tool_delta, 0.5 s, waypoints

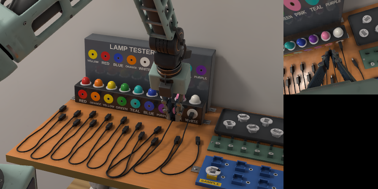R 105 564 1089, 14 91 40, 94 0 -33, 12. Camera 610, 1 42 91, 100 -2 0

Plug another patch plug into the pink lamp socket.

R504501502500501500488
